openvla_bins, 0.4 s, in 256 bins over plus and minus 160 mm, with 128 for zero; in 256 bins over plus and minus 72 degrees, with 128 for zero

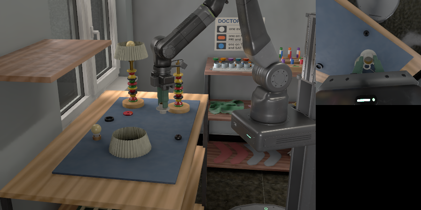R 20 -6 1531, 2 94 34, 44 29 -85, 29. Base. Camera 699, -2 -94 -34

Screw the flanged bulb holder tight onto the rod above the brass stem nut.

140 71 180 127 108 121 49 128 128 128
